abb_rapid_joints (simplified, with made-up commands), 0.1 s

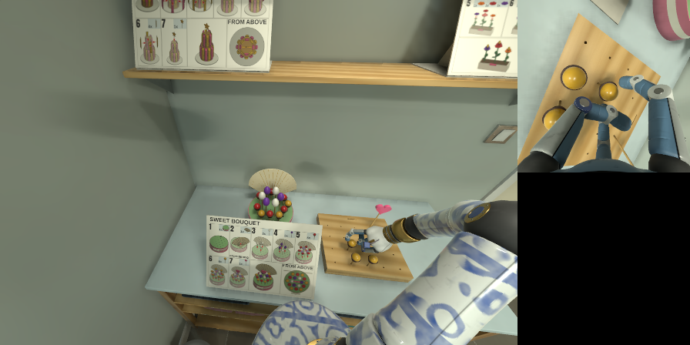R joints 52 41 16 107 24 42 -59, 462 -179 918, 20 41 -89, 98 -2 21, 48, tips 0 28 103, 30 17 147, -29 17 147. Torso joints 593. Base. Camera 25 161 1628, 76 10 -64, 12 -99 0
MoveAbsJ [51.8,40.6,16.4,107.0,24.4,42.4,-59.3], v10, fine, tool0;
g_MoveTo 48.0;
Set_thumb [0.0,28.2,102.5];
Set_index [29.8,16.9,146.7];
Set_middle [-29.1,16.7,147.0];
Set_torso [593.1];
Set_base [0.0,0.0,0.0];

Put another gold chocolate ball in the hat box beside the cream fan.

MoveAbsJ [51.7,41.9,16.6,107.3,24.6,40.7,-59.9], v100, fine, tool0;
g_MoveTo 48.3;
Set_thumb [0.0,28.6,102.9];
Set_index [29.9,16.9,146.6];
Set_middle [-29.2,16.7,146.9];
